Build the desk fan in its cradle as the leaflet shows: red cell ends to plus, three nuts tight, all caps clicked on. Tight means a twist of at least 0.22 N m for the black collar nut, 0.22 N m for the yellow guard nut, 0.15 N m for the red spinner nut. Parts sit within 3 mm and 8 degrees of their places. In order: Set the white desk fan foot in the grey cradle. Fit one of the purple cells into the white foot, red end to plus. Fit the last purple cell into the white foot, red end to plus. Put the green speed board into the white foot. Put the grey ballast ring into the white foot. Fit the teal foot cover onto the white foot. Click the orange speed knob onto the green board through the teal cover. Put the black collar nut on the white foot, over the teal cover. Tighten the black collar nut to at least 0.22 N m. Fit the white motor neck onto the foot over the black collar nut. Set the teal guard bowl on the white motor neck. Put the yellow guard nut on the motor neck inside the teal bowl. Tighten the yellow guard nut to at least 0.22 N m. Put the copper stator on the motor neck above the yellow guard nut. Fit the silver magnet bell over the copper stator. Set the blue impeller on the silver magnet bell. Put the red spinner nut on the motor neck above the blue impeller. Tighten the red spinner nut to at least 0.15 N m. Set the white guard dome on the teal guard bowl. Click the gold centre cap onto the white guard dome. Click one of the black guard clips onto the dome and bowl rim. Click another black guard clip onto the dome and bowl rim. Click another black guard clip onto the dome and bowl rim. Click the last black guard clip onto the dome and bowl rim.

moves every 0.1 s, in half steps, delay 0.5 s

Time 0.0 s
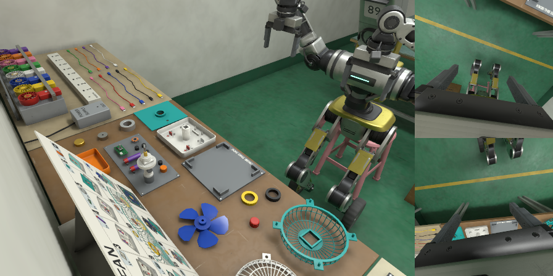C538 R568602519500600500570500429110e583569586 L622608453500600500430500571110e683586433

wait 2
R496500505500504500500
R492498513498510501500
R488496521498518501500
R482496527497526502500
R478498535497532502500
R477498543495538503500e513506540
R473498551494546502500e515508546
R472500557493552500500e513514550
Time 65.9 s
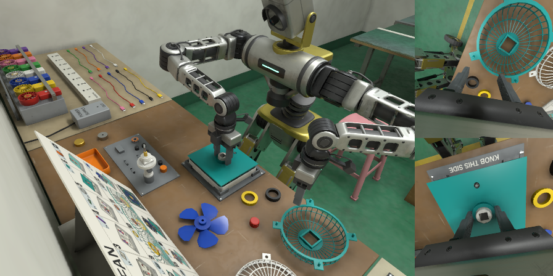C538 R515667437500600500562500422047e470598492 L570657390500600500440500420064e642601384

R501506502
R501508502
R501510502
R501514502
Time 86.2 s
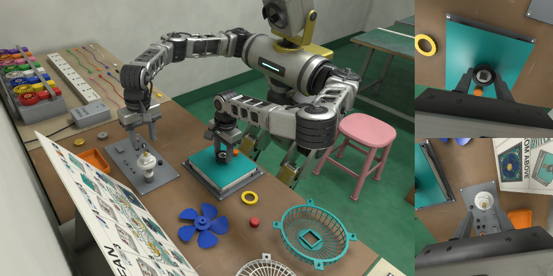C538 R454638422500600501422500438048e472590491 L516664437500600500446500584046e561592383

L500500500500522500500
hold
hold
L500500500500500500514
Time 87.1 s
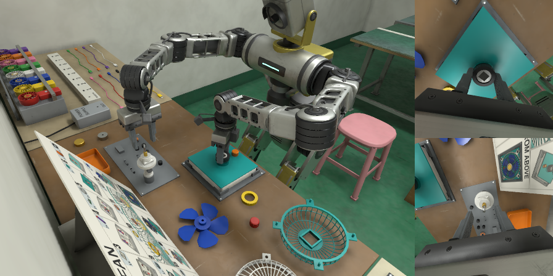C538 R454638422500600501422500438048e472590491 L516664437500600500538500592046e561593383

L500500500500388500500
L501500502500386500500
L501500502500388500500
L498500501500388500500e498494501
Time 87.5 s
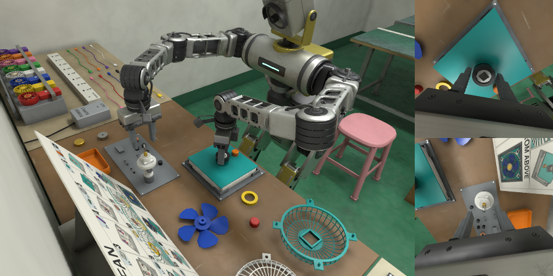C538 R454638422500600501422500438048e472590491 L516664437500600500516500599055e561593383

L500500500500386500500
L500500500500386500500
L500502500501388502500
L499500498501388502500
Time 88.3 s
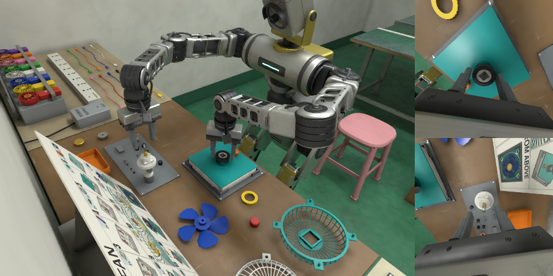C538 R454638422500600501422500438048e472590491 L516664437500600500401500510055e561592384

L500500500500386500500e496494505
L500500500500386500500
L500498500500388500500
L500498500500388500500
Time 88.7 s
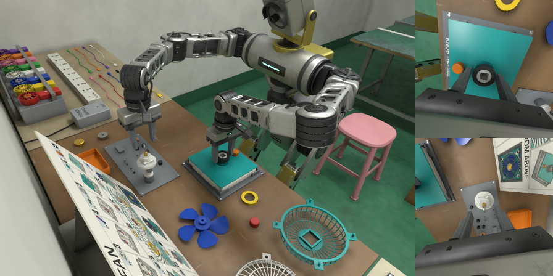C538 R454638422500600501422500438048e472590491 L515664437500600500425500433055e561591384

L500500500500386500500
L500502500500388500500
L500500500500394500500e498494501
L500500500500406500460
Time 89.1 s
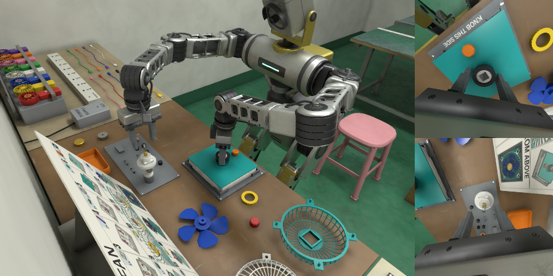C538 R454638422500600501422501438048e472590491 L515664437500600500499500400055e561591384

L500500500500442500460
L500502500500478500460
L500502500500498500490
L500502500500506500490
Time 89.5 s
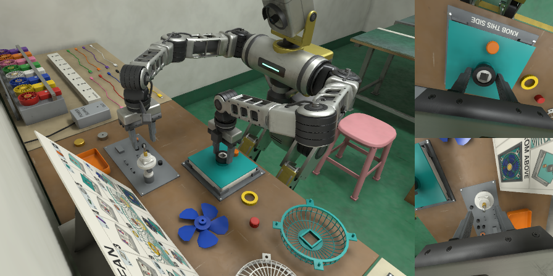C538 R454638422500600501422500438048e472590491 L515664437500600500565500424055e561591384

L500502500500534500490
L500502500500564500500
L500502500500592500500
L500502500500608500500e502498499
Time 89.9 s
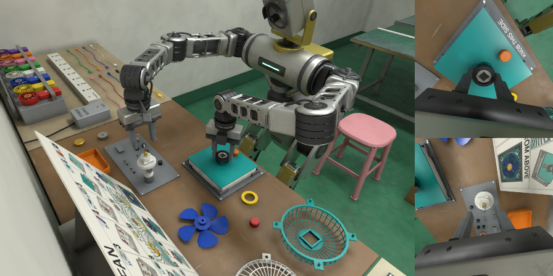C538 R454638422500600501422500438048e472590491 L515664437500600500595500470046e560590384

L500502500500614500500
L500502500500614500500
L500502500500614500500
L500502500500614500500
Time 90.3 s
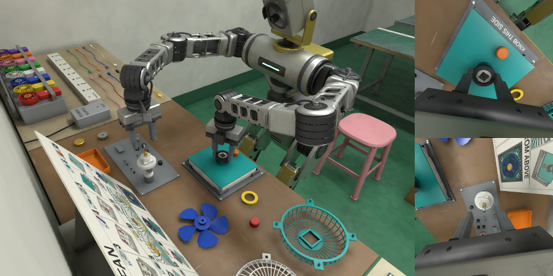C538 R454638422500600501422500438048e472590491 L515664437500600500586500449046e561591384

L500502500500614500500e500502500
L500502500500614500500
L500502500500614500500
L500502500500612500500
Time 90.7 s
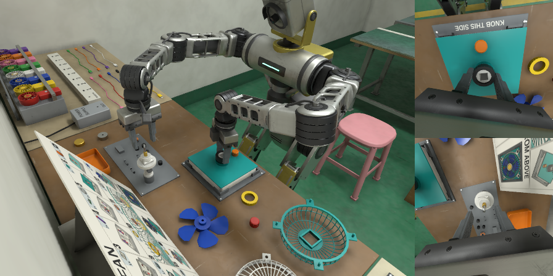C538 R454638422500600501422500438048e472590491 L515664437499600500523500403046e561591384

L500502500500612500500e500498500
L501502502500614500500
L501502502500614500500
L501502502500614500500
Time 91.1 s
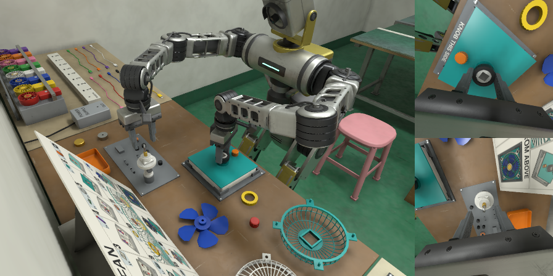C538 R454638422500600501422500438048e472590491 L515664437499600500443500418046e561592384

L501502502500614500500
L501502502500614500500e498498501
L501502502500612500500
L501502502500612500500
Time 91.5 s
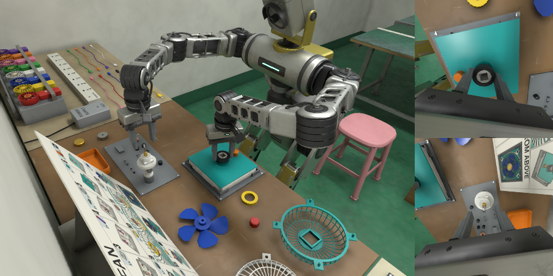C538 R454638422500600501422500438048e472590491 L515664437500600501401500486046e561592384

L501502502500614500500
L501502502500614500500
L501502502500606500500
L500502500500594500500e500498500
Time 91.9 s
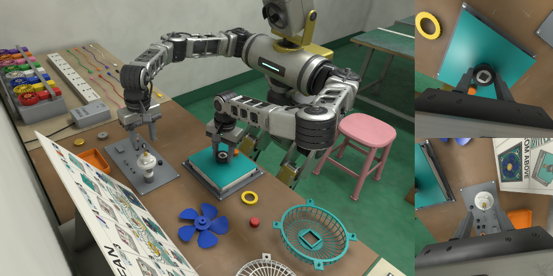C538 R454638422500600501422500438048e472590491 L515664437500600500423500564046e561592384

L500502500500558500500
L502502499500522500500
hold
hold
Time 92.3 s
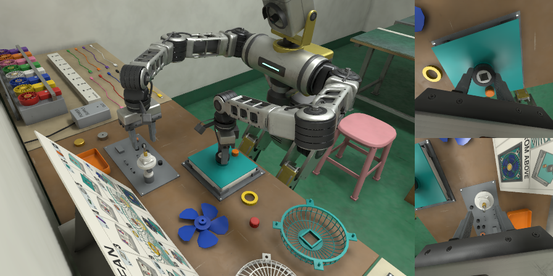C538 R454638422500600501422500438048e472590491 L515664437500600500485500599046e561593384

L500502500499500498515
L500502500499494498509
L500500500500468500500
L500500500501436502500
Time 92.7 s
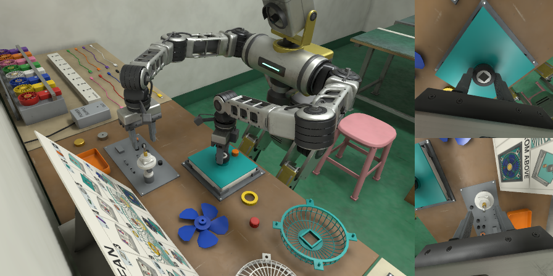C538 R454638422500600501422500438048e472590491 L515665437500600500538500592046e561593384

L500500500500410500500
L500500500500394500500e500496500
L498498501500388500500
L500500500500386500500
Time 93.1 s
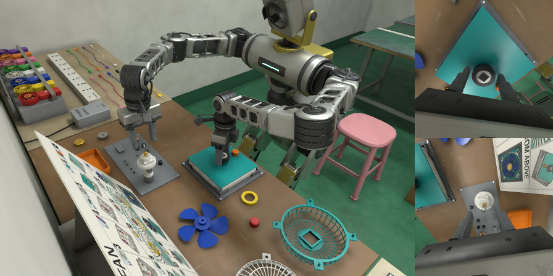C538 R454638422500600501422500438048e472590491 L515665437501600500538500593055e560593384

L500500500500386500500
L500500500500388500500e502496499
L500500500500388500500
L500500500500386500500
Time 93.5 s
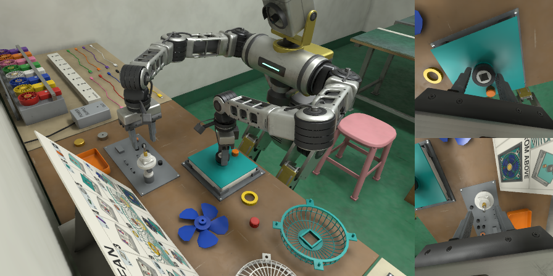C538 R454638422500600501422500438048e472590491 L516665437501600500479500598055e561593384

L500500500498386501500e502498499
L500500500498388501500
L498500501500388500500e500496500
L500500500500386500500
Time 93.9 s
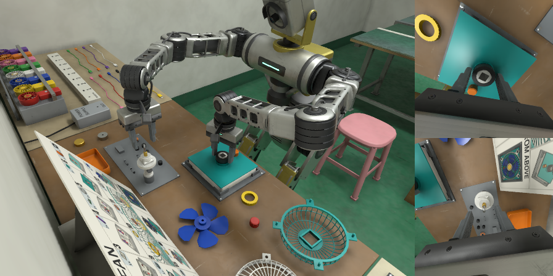C538 R454638422500600501422500438048e472590491 L515665437500600500413500550055e561593384

L500500500500386500500
L500500500500388500500e502494499
L500500500500388500500
L500500500500386500500
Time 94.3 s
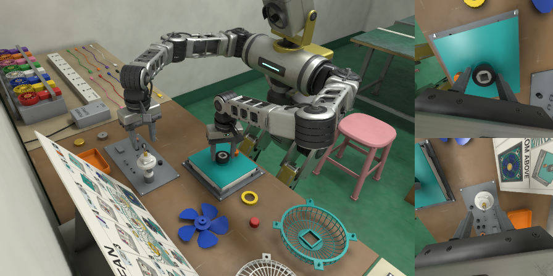C538 R454638422500600501422501438048e472590491 L516665437500600500405500470055e561592384

L500500500500386500500
L500500500498386501500
L500500500498388501500e500494500
L500500500500388500500
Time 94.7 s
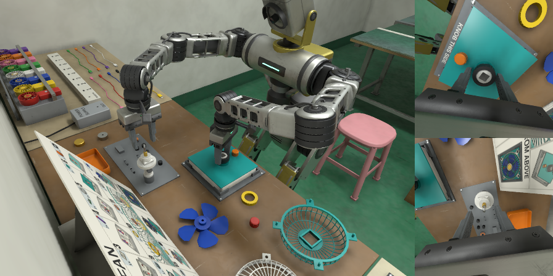C538 R454638422500600501422500438048e472590491 L515665437500600500458500409055e561592384

L500500500500394500500
L500500500500406500460
L500500500500442500460
L500500500500478500460
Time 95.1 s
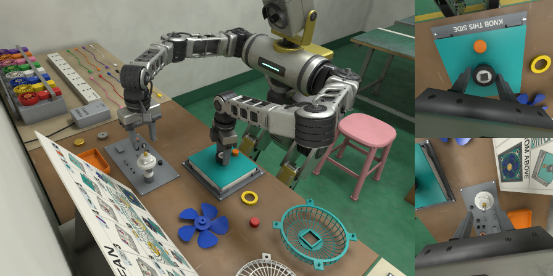C538 R454638422500600501422500438048e472590491 L515665437500600500539500408055e560592384

L500500500500498500490
L500500500500506500490
L500500500500532500490
L500500500500564500500e502496499
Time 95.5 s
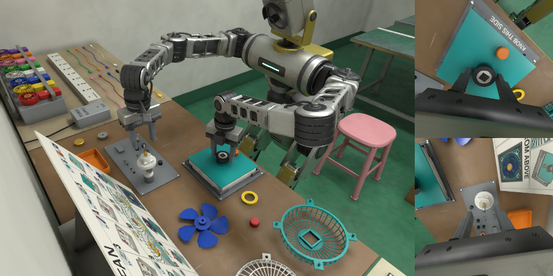C538 R454638422500600501422500438048e472590491 L515665437500600500592500460050e560591384

L500500500500590500500
L500500500500606500500
L500500500500612500500
L500500500500614500500e502498499
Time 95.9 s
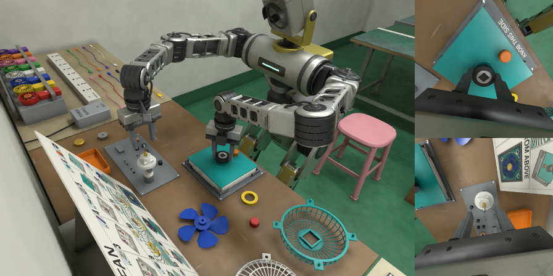C538 R454638422500600501422500438048e472590491 L515665437500600500595500468046e560591384

L500500500500614500500
L498500501500612500500
L498500501500612500500
L498500501500614500500
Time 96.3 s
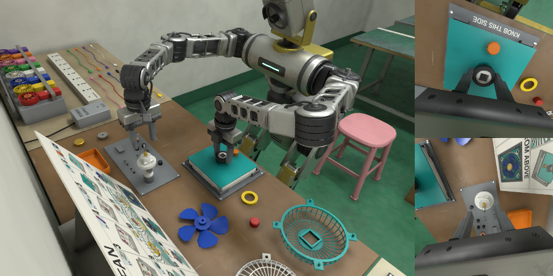C538 R454638422500600501422500438048e472590491 L516665437500600500560500420046e561591384

L500500500500614500500e500500500
L500500500500614500500
L500500500500614500500
L500500500500614500500
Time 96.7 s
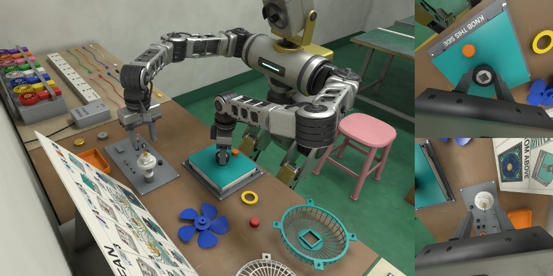C538 R454638422500600501422500438048e472590491 L516665437499600500482500402046e561592384

L501500502500612500500e498498501
L501500502500612500500
L501500502500614500500
L500500500500614500500
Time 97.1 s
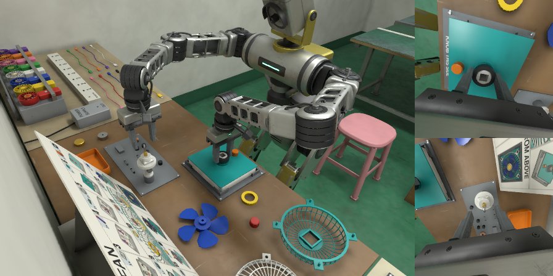C538 R454638422500600501422500438048e472590491 L515665437499600501421500439046e561592384

L500500500500614500500
L500500500500614500500e500498500
L502500499500614500500
L502500499500612500500
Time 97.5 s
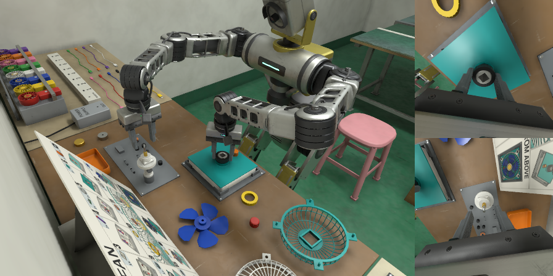C538 R454638422500600501422500438048e472590491 L515665437500600501401500517046e561592384

L502500499500606500500e500496500
L500500500500594500500
L500500500500558500500
hold
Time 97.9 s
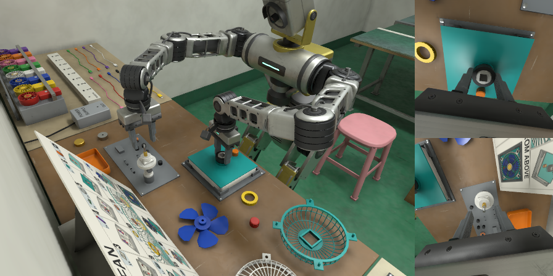C538 R454638422500600501422500438048e472590491 L515665437500600501455500590046e560593384

hold
hold
L500500500500500500514
L500500500500494500509
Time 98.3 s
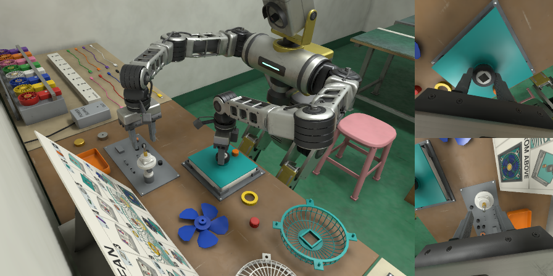C538 R454638422500600501422500438048e472590491 L515665437501600500530500595046e560593384

L500500500500468500500
L500500500500436500500
L500500500500410500500
L500500500500394500500e502498499
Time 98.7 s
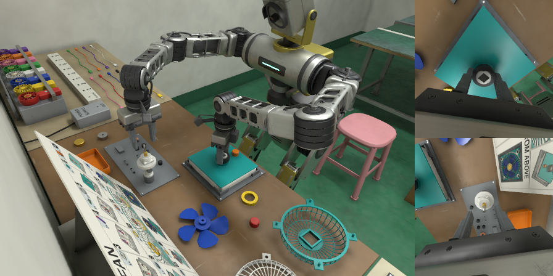C538 R454638422500600501422500438048e472590491 L515665437501600500539500592046e560593384

L500500500500388500500
L500500500500388500500
L500500500500388500500e502498499
L500500500500386500500
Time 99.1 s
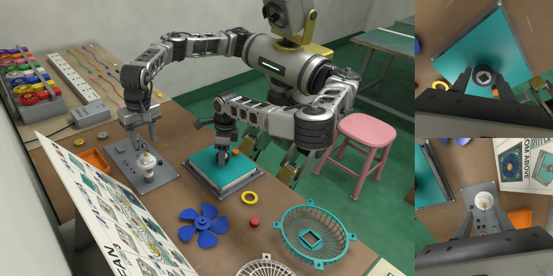C538 R454638422500600501422500438048e472590491 L515665437501600500508500600055e560593384

L501500502500386500500
L500500500500388500500e502498499
L500500500500388500500
L498500501500386500500
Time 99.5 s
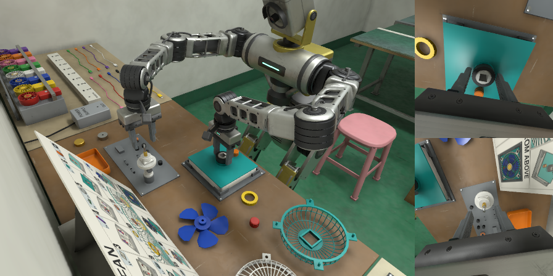C538 R454638422500600501422500438048e472590491 L515665437500600500433500574055e560593384

L500500500500386500500e502496499
L500500500498388501500
L500500500498388501500
L500500500500388500500
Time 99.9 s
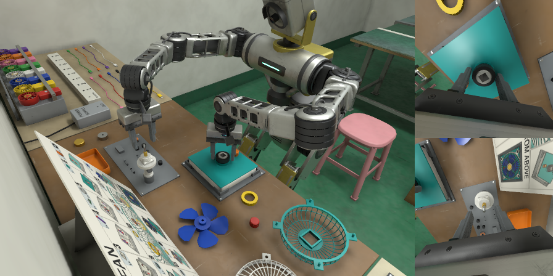C538 R454638422500600501422500438048e472590491 L515665437500600501400500501055e561593384

L500500500500386500500e500496500
L500500500500386500500
L500500500500388500500
L500500500500388500500
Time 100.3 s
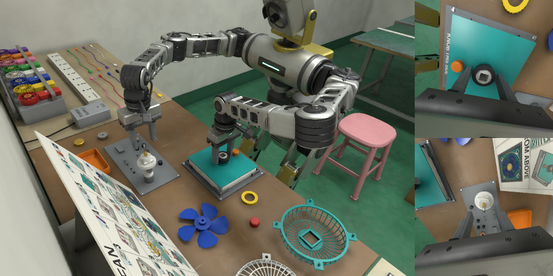C538 R454638422500600501422500438048e472590491 L515665437499600500432500427055e561592384

L500500500500386500500e500494500
L500500500500388500500
L500500500500394500500
L500500500500406500460
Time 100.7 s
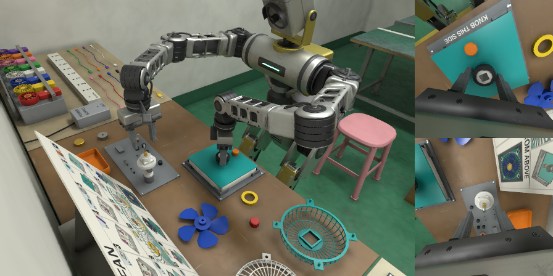C538 R454638422500600501422500438048e472590491 L515665438500600500508500400055e560592384

L500500500500442500460
L500500500500478500460
L500500500500498500490
L500500500500506500490
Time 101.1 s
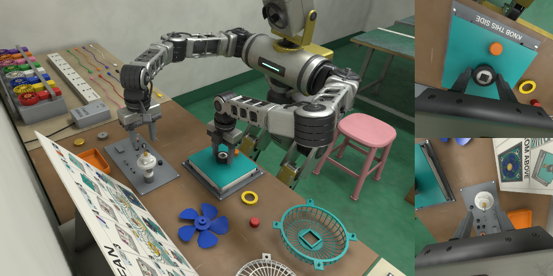C538 R454638422500600501422500438048e472590491 L515665437500600500578500438055e560592384

L500500500500532500490
L500500500500562500500
L500500500500588500500e502496499
L500500500500602500500
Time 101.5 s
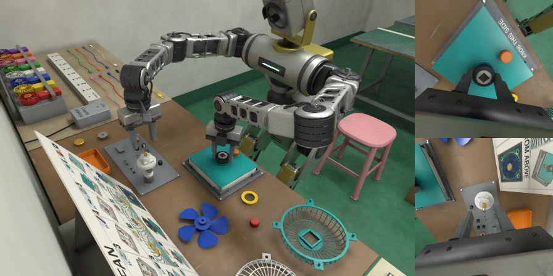C538 R454638422500600501422500438048e472590491 L515665437500600500595500469046e560592384

L500500500500608500500
L500500500500608500500
L500500500500610500500e502498499
L500500500500610500500
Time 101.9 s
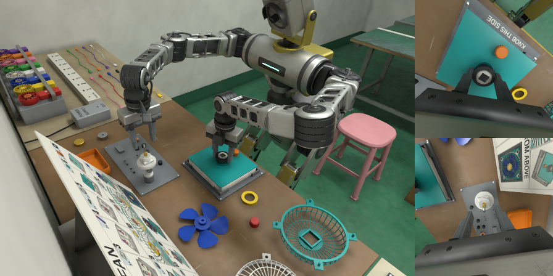C538 R454638422500600501422500438048e472590491 L515665437500600500581500442046e560592384

L500500500500610500500
L500500500500610500500
L500500500500610500500e502496499
L500500500500610500500
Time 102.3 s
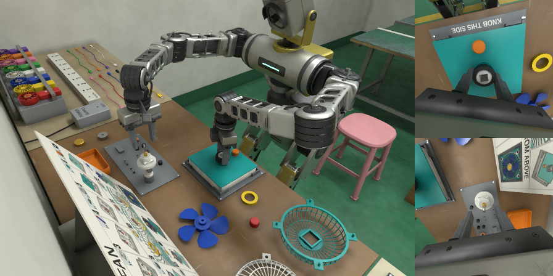C538 R454638422500600501422500438048e472590491 L515665437500600500516500401046e560592384

L500500500500610500500
L500500500500608500500
L500500500500608500500
L500500500500610500500
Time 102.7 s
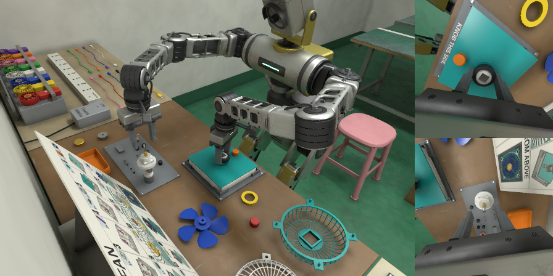C538 R454638422500600501422500438048e472590491 L515665437499600500448500415046e561593384

L500500500500610500500e500496500
L500500500500608500500
L500500500500604500500
L500500500500592500500
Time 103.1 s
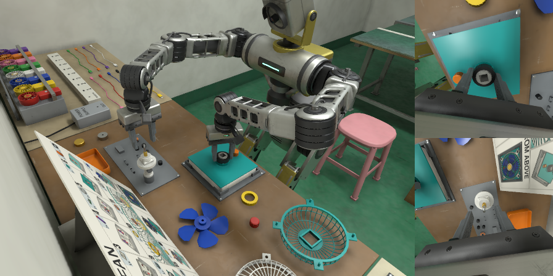C538 R454638422500600501422500438048e472590491 L515666437500600501401500487046e561593384

L500500500500556500500
hold
hold
L500500500500500500500
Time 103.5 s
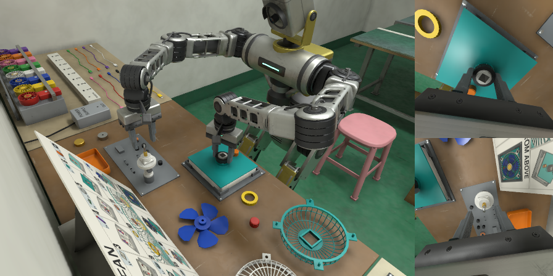C538 R454638422500600501422500438048e472590491 L515666437500600501422500562046e561593384

L500500500500502500500
L500500500500514500500
L500500500500528500500
L500500500500540500500
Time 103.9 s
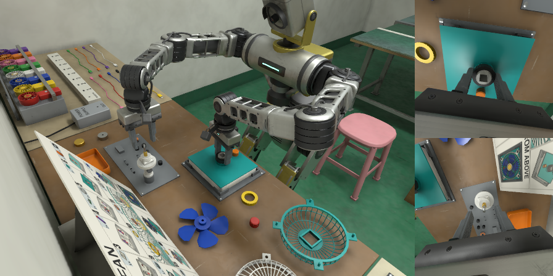C538 R454638422500600501422500438048e472590491 L515666437500600501447500585046e561593384

L500500500500548500500
L500500500500550500500e500496500
L500500500500550500500
L500500500500550500500
L500500500500550500500
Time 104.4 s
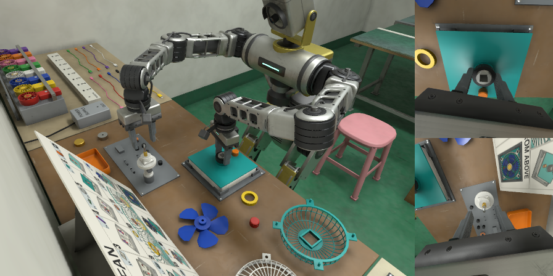C538 R454638422500600501422500438048e472590491 L515666437500600501456500590046e561593384

L500500500500550500500
L500500500500548500500
L500500500500490500500
hold
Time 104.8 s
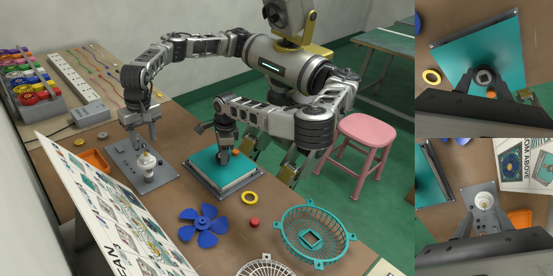C538 R454638422500600501422500438048e472590491 L515666437501600500495500600046e560593384

hold
hold
hold
L500500500500500500500
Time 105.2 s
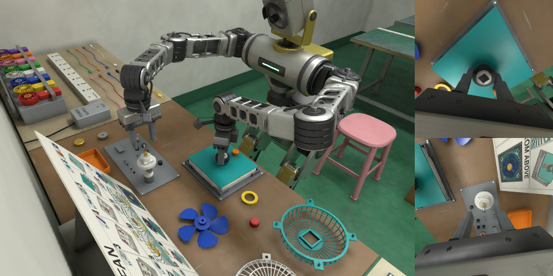C538 R454638422500600501422500438048e472590491 L515666437501600500524500597046e560593384

L500500500500506500500
hold
hold
L500500500500502500515
R500504500 L502496499500502500509
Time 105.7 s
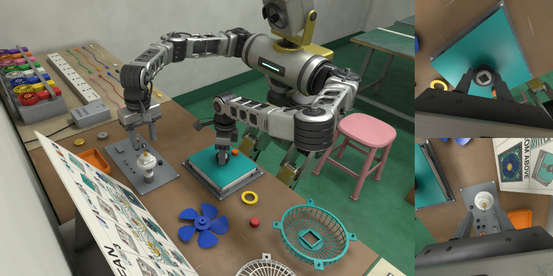C538 R454638422500600501422500438048e472590491 L515666437500600500513500599045e560594384

R500520500 L503478498500500500500
R498538501 L509460491500492500500
R498552501 L527462466500466500500
R499560498 L551474440500442500500
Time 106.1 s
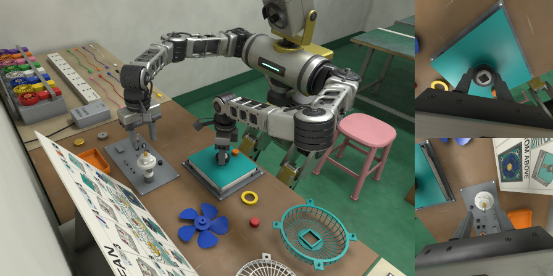C538 R454638422500600501422500438048e472590491 L515666437500600500515500599046e560594384

R502558499 L563490426500432500500e596488459
R502548499 L565502425500428500505
R500528500 L567506421500424500500
R500510500500500500460 L572508415500418500500
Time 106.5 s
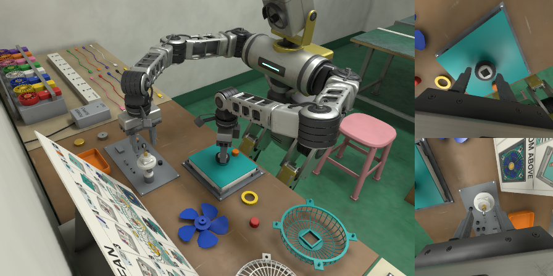C538 R454644422500600501422500438048e471592491 L517660436500600500510500600054e562591383

R500500500500500500460 L579510410499412498500
R500498500500500500460 L581512406499408498500
R500498500500500500490 L581512403499408498500
R500498500500500500490 L582512405500408500500
